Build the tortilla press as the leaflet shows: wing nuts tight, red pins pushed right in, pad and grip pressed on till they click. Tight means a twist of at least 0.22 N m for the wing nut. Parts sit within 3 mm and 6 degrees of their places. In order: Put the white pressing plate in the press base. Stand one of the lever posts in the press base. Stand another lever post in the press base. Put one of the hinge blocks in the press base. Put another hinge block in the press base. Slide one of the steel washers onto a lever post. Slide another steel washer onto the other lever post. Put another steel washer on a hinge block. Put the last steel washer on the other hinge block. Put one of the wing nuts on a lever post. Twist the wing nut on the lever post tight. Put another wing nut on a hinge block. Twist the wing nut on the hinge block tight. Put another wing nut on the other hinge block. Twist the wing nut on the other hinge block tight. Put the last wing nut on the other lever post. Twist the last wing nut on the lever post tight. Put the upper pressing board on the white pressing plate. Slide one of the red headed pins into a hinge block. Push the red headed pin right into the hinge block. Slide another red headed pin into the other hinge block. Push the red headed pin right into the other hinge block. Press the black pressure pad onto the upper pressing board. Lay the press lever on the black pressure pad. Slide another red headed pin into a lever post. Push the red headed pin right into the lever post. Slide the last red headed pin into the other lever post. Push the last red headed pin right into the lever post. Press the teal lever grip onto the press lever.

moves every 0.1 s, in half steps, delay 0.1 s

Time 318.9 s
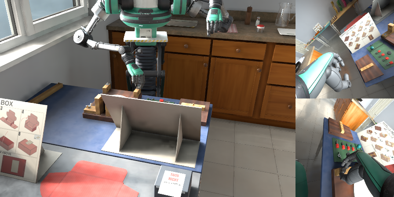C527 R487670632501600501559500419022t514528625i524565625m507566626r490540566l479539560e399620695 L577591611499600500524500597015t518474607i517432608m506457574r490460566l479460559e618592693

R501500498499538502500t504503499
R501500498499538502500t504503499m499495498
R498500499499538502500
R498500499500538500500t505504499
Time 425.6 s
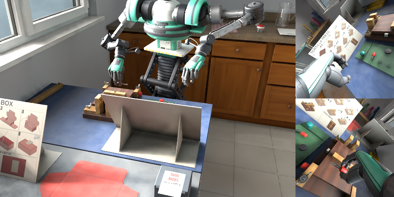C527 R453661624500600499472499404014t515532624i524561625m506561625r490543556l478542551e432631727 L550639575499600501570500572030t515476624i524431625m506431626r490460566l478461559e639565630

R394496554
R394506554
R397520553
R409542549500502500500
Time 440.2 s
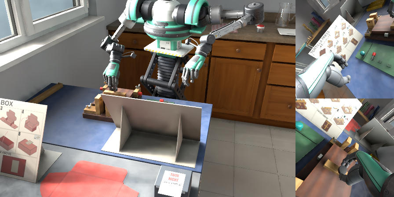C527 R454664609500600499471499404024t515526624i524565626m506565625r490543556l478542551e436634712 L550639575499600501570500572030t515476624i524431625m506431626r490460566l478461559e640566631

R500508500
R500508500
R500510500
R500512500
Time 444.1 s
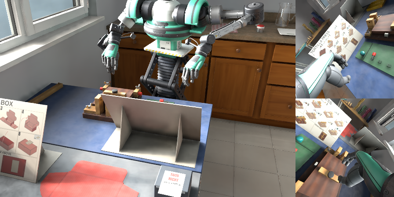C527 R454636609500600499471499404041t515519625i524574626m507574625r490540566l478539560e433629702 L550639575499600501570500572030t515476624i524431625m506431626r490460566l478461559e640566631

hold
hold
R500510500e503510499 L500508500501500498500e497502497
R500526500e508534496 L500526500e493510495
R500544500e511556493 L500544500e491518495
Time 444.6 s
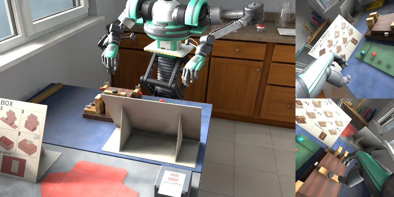C527 R454639609500600499471499404041t515519625i524574626m507574625r490540566l478539560e434632702 L550642575499600501570499572030t515476624i524431625m506431626r490460566l478461559e639567630

R500552500502500501500e511564493 L499550497e491522495
R498550499e511562493 L499548497e489520494
R500540500e509558493 L500540500e491516497
R501526503e507552486 L499526502e490510503
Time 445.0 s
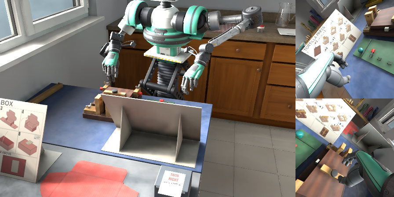C527 R454650609500600500471500404041t515519625i524574626m507574625r490540566l478539560e436645701 L550653575500600502570499572030t515476624i524431625m506431626r490460566l478461559e637571629

R501506503e506532487 Le494498506
R500496500498500499500 L499498502
hold
hold
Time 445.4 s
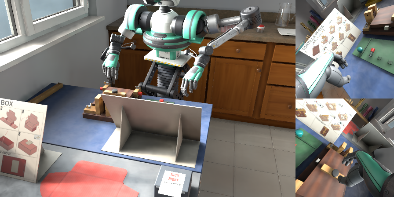C527 R454650609500600499471499404041t515519625i524574626m507574625r490540566l478539560e437649699 L550653575499600501570499572030t515476624i524431625m506431626r490460566l478461559e636571629

L502502501
R496504501500502500500
R475506506500510500500
R449508514500522500500
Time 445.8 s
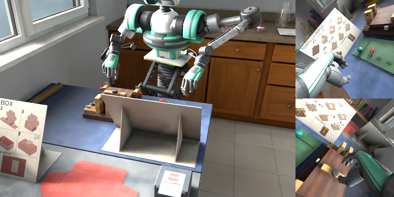C527 R452651609500600499468499405041t516519625i524574626m507574625r490540566l478539560e436650701 L550654575499600502570499572030t515476624i524431625m506431626r490460566l478461559e636571629

R418514522500536500500
R395518527502546501500
R384520530501550503500
R381520531499550502500
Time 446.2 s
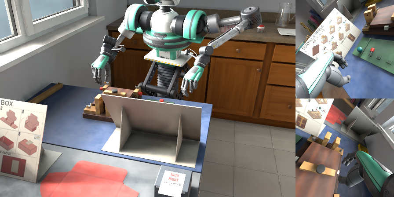C527 R431655614500600499440500420041t516519625i524574626m507574625r490540566l478539560e434649708 L550654575499600502570499572030t515476624i524431625m506431626r490460566l478461559e636571629

R381520533500550500500
R381520533502552501500 L500500500
R381520531501552503500
R379520530499552502500
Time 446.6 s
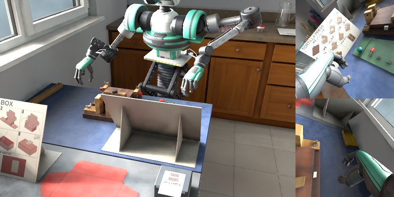C527 R405659621500600500415500448041t516519625i524574626m507574625r490540566l478539560e432648711 L550654575499600502570499572030t515476624i524431625m506431626r490460566l478461559e636571629

R379518530499552502500
R381518531501552503500e484484486
R381520531501550503500e481480481
R379520530499550502500e482478473
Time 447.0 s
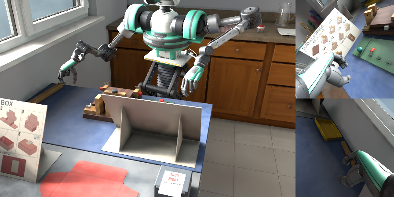C527 R379664628500600500401500483041t516519625i524574626m507574625r490540566l478539560e429645709 L550654575499600502570499572030t515476624i524431625m506431626r490460566l478461559e636571629

R380520528499552502500e481474462
R382522529499552502500
R386530528501548503500
R398542526501544503500
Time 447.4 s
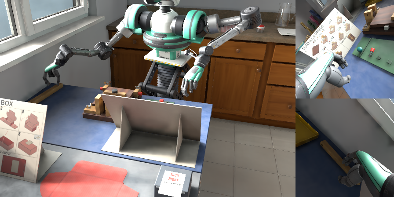C527 R354669634501600500402501520041t516519625i524574626m507574625r490540566l478539560e425639699 L550654575499600502570499572030t515476624i524431625m506431626r490460566l478461559e636571629

R428548517499532502500
R459548509499518502500
R482534504501508503500
R496518499
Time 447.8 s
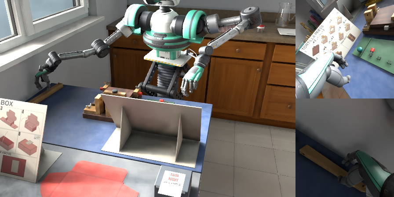C527 R343679637501600500407501536041t516519625i524574626m507574625r490540566l478539560e424633692 L550654575499600502570499572030t515476624i524431625m506431626r490460566l478461559e636571629

R501506496499500502500
R501502498
hold
R500500500
hold
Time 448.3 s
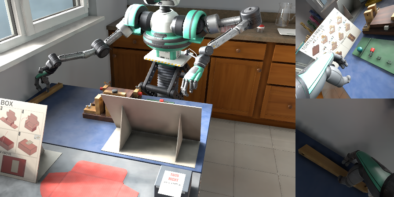C527 R343680637500600500407500536041t516519625i524574626m507574625r490540566l478539560e424633692 L550654575499600502570499572030t515476624i524431625m506431626r490460566l478461559e636571629

hold
R502514501
R502526501498502499500
R502530501
R499524502
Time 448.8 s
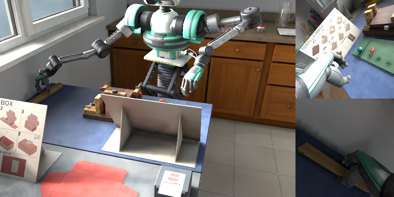C527 R343684637500600499407500537041t516519625i524574626m507574625r490540566l478539560e425634691 L550654575499600502570499572030t515476624i524431625m506431626r490460566l478461559e636571629

R499518502
R500510500
hold
hold
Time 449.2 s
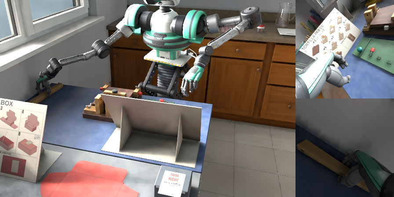C527 R343687637500600499407500537041t516519625i524574626m507574625r490540566l478539560e425634691 L550654575499600502570499572030t515476624i524431625m506431626r490460566l478461559e636571629

Rt499504500i500496500m500497500
Rt499506500i500494500m500495500
Ri500493500m500495500
Rt500505500i500493500m500495500
Rt500505500i500493500m500495500
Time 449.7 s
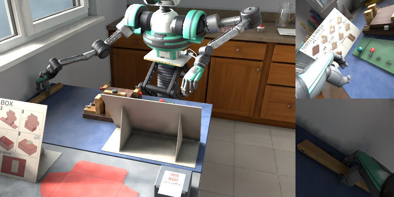C527 R343687637500600499407500537029t515524625i524568626m507569625r490540566l478539560e425634691 L550654575499600502570499572030t515476624i524431625m506431626r490460566l478461559e636571629

Rt501500500i499498499m500495500
Rt501505498i499495498m499498499
Rt501516496i499491498m499495498r500500498l501501498
Rt502526492i498487496m499491496r500500497
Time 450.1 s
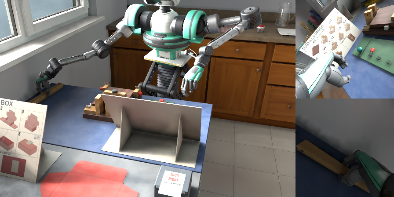C527 R343687637500600499407500537027t515524624i524565625m506566625r490540566l478539559e425634691 L550654575499600502570499572030t515476624i524431625m506431626r490460566l478461559e636571629

Rt503528491i498486496m500489496r500500497l501500497
Ri498485495r500500497l500500498
Rr500500497l500500498
Rr500500497l501501498
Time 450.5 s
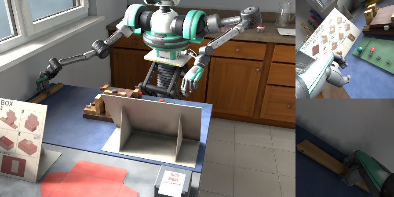C527 R343687637500600499407500537024t515526624i524565626m507566625r490540561l479540556e425634691 L550654575499600502570499572030t515476624i524431625m506431626r490460566l478461559e636571629

Rt502527491r500500497l501501498
hold
Rr500501497l500500498
Re490492511
Rl500500498e479484518
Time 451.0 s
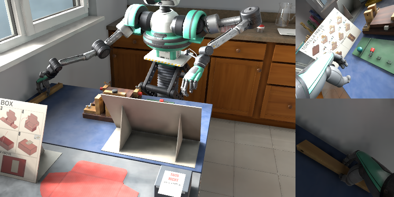C527 R343687637500600499407500537024t515526624i524565626m507566625r490541558l479541553e424634692 L550654575499600502570499572030t515476624i524431625m506431626r490460566l478461559e636571629

Re476478521
R500498500500500500500r499501499l500501499e477476517
Re480474516
Re481474512
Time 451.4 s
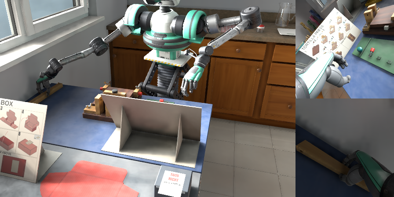C527 R343687637499600500407500537024t514526624i524565626m507566625r490542556l478541551e419629695 L550654575499600502570499572030t515476624i524431625m506431626r490460566l478461559e636571629

Re482472511
Re482472509
Re485472507
Re485472506
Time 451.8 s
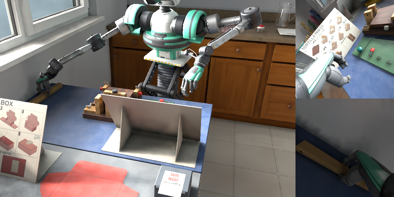C527 R343687636499600500407500537024t514526624i524565626m507566625r490542556l478541551e416623697 L550654575499600502570499572030t515476624i524431625m506431626r490460566l478461559e636571629

Re486470504
Re489470501
R499498502e490470499
Re490470499
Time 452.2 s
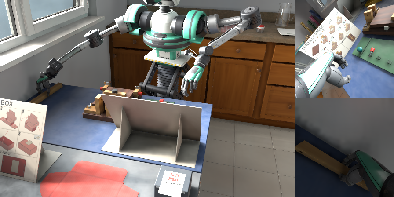C527 R343687636500600499407500537024t514526624i524565626m507566625r490542556l478541551e413617697 L550654575499600502570499572030t515476624i524431625m506431626r490460566l478461559e636571629

Re491472497
Re494472494
Re494470492
Re495470490
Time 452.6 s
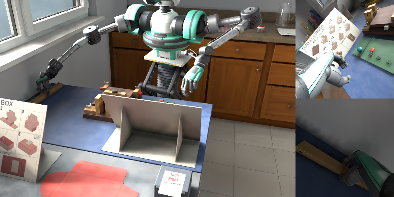C527 R343687637500600499407500537024t514526624i524565626m507566625r490542556l478541551e411611696 L550654575499600502570499572030t515476624i524431625m506431626r490460566l478461559e636571629

Rt504527491m499489495r500501499e498472489
Re498472487
Re501472485
R502494501e498472487
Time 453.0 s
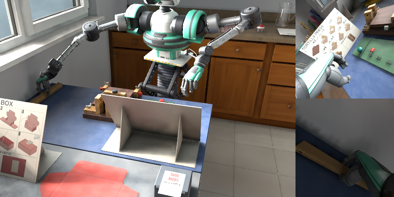C527 R343687637500600499407500537024t514526624i524565626m507566625r490543556l478541551e411605693 L550654575499600502570499572030t515476624i524431625m506431626r490460566l478461559e636571629

R505472498e495468502
R510446497e490462518
R514418496e486452527
R517400493
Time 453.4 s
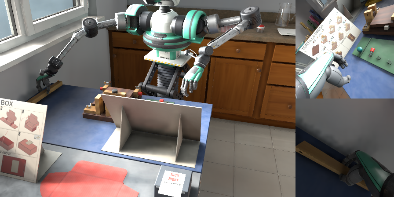C527 R344679636500600499407500537024t514526624i524565626m507566625r490543556l478541551e409596696 L550654575499600502570499572030t515476624i524431625m506431626r490460566l478461559e636571629

R522394491
R532396488
R551410482
R571426478e500462513
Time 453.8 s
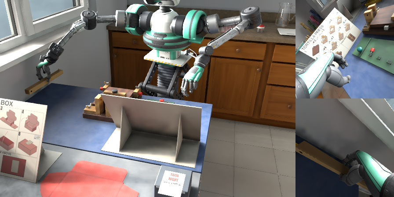C527 R350658634499600499407500537024t514526624i524565626m507566625r490543556l478541551e408587702 L550654575499600502570499572030t515476624i524431625m506431626r490460566l478461559e636571629

R588448473e502468505
R596466472e504476495
R602478470501498498500t505527491
R603484470
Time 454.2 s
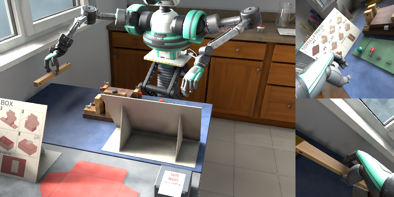C527 R369648629499600499407499537024t514526624i524565626m507566625r490543556l478541551e408581702 L550654575499600502570499572030t515476624i524431625m506431626r490460566l478461559e636571629

R605492471501498498500
R606496469501496498500e510486472
R608498470500496500500e514478465
R607498472500496500500e516484461
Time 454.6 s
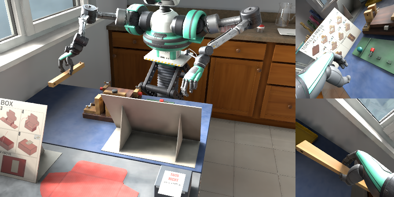C527 R391647623499600499406500535024t515526624i524565626m507566625r490543556l478541551e410579697 L550654575500600502570499572030t515476624i524431625m506431626r490460566l478461559e636571629

R605498471501496498500e517492457
R605500471501496498500e518500453
R603500470501496498500e525496445
R605498473501496498500
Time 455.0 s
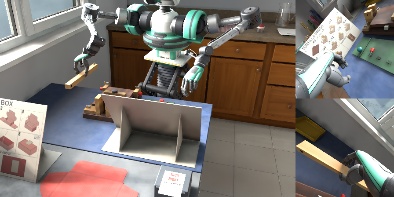C527 R414647617499600499405500532024t515526624i524565626m507565625r490543556l478541551e415578686 L550654575500600502570499572030t515476624i524431625m506431626r490460566l478461559e636571629

R605496473500496500500
R605500473500496500500
R603500470501496498500e547490438
R598502473501496498500e555478439
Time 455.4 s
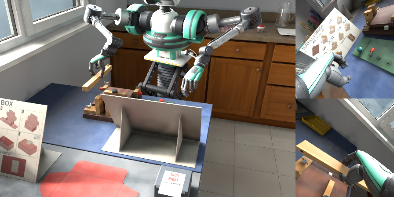C527 R437647611499600499404499529024t515526624i524565626m507565625r490543556l478541551e423577674 L550654575499600502570499572030t515476624i524431625m506431626r490460566l478461559e636571629

R580512477e547490451
R558522484
R533518490
R517510495
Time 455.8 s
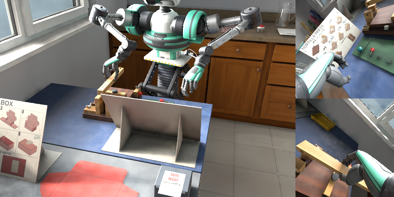C527 R452650607499600500404500528024t515526624i524565626m507565625r490543556l478541551e431577665 L550654575499600502570499572030t515476624i524431625m506431626r490460566l478461559e636571629

R505502498
hold
hold
hold
hold
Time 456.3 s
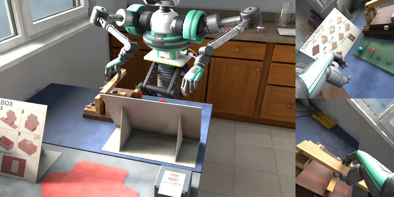C527 R453651606500600500404500528024t515526624i524565626m507565625r490543556l478541551e431577665 L550654575499600502570499572030t515476624i524431625m506431626r490460566l478461559e636571629

R497500501496500492500
R497500503494500487500
R494500504494500485500
R495500502495502483500
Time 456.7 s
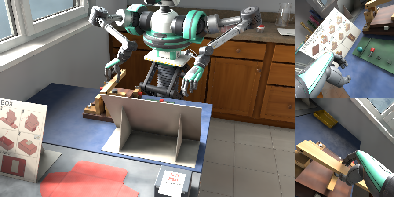C527 R453652606507600496404508528024t515526624i524565626m507565625r490543556l478541551e428578668 L550654575499600502570499572030t515476624i524431625m506431626r490460566l478461559e636571629

R495500502495502483500
R497500503493500483500
R497500503493500483500
R495500502495500483500
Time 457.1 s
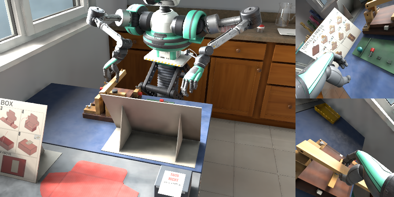C527 R453652607520598492406521528024t515526624i524565626m507565625r490543556l478541551e423580673 L550654575499600502570499572030t515476624i524431625m506431626r490460566l478461559e636571629

R497506501
R499512502
R499512502
R497506501
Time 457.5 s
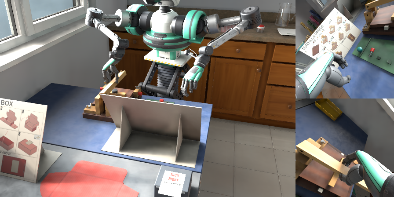C527 R452654607524597491407525528024t515526624i524565626m507565625r490543556l478541551e421581674 L550654575499600502570499572030t515476624i524431625m506431626r490460566l478461559e636571629

R495500502
R495498502499500502500
R500500500502500511500e513490486
R507502498507500523500
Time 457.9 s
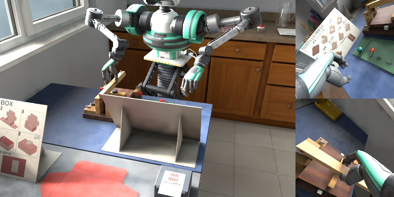C527 R451655607521598492407522528024t515526624i524565626m507566625r490543556l478541551e422581673 L550654575499600502570499572030t515476624i524431625m506431626r490460566l478461559e636571629

R512508496508500530500
R512518496509502529500
R510524497505502521500
R504526499502500511500t503527491
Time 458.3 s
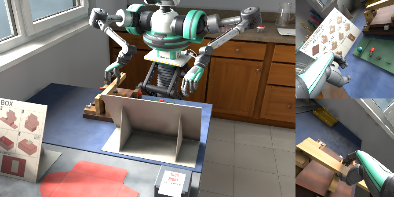C527 R453658606501600497404502529024t515526624i524565626m507565625r490543556l478541551e430581665 L550654575499600502570499572030t515476624i524431625m506431626r490460566l478461559e636571629

R499518502
R499510502
R502502501500500500500
hold
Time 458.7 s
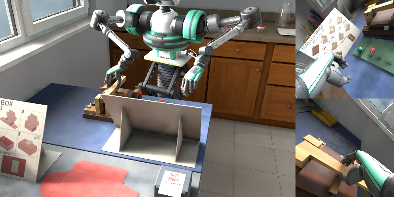C527 R453661607499600498404500529024t515526624i524565626m507565625r490543556l478541551e431583663 L550654575499600502570499572030t515476624i524431625m506431626r490460566l478461559e636571629

R500498500
hold
hold
hold
L503482480
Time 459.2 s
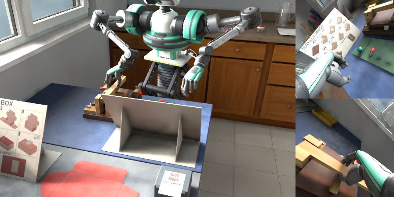C527 R453661606499600498404500529024t515526624i524565626m507565625r490543556l478541551e431583663 L550654575499600502570499572030t515476624i524431625m506431626r490460566l478461559e636571629

R501502503 L504462457
R499506502 L505444432499500502500
R500508500t502521494i498489497m499492497 L505434417
Rt501507498i499496499m500497499 L507446424
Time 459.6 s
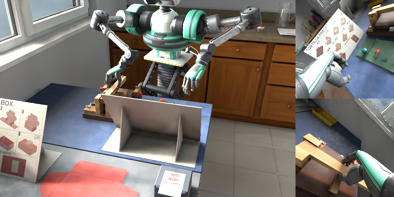C527 R453662607499600498404500529024t515526624i524565626m506565625r490543556l478541551e431583663 L551645564499600501570500572030t515476624i524431625m506431626r490460566l478461559e636575627

Rt500499500i500501500m500501500 L506468441
Rt500499500i500501500m500501500 L502490463
R500504500 L500502483
Rt500499500i500501500m500501500 L499504496
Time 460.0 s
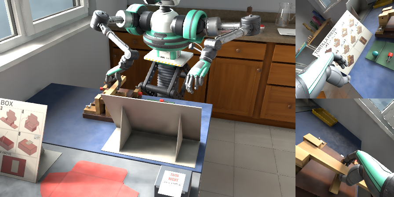C527 R453663607499600498404500529028t514524624i524567626m506567625r490543556l478541551e431584663 L552640553499600502570500572030t515476624i524431625m506431626r490460566l478461559e635582622

Rt501496500i500505500m500505500r500500501
Rt501493500i500509499m500508500r500499502l501498503
Rt501496500i500507499m500505500r500498506l501498505
Rt500499500i500503500r500499504
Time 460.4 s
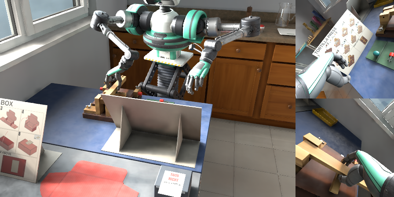C527 R453663607499600498404500529040t515519624i524573625m506574625r490542558l479540553e431584663 L552640552499600501570500572030t515476624i524431625m506431626r490460566l478461559e635582622

R500496500r500499506
R504478499500498500500r500499505l500500502
R510456497500494500500i499499500e503470503
R527448488500480500500r500500502l500500502
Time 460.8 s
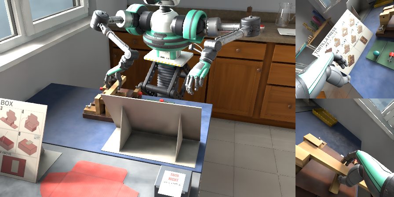C527 R454660606499600498404500528041t515519624i524575626m506574625r490540565l479539557e431581664 L552640552499600501570500572030t515476624i524431625m506431626r490460566l478461559e635582622

R548452478502462501500l500500502
R572472470502446501500
R587496462500434500500t500503500i500497500m500498500
R595518459500428500500t500505500i500495500m500496500e540500471
